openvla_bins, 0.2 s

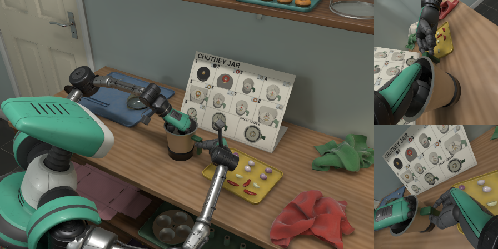R 53 68 1251, -68 -2 73, 72 -15 67, 9, tips 16 30 124, 16 63 125, 6 45 63, -10 43 56, -22 42 51. L -22 64 1324, 5 72 69, -96 -16 24, 19, tips 15 -23 125, 15 -70 125, 6 -44 74, -10 -40 66, -22 -39 59. Base. Camera 878, 0 -81 -58

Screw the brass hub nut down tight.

128 128 128 128 128 128 0 128 128 128 128 128 128 128 128 128 128 128 128 128 128 128 128 129 129 128 126 126 10 127 127 127 128 130 127 128 128 128 128 128 128 128 128 128 128 128 128
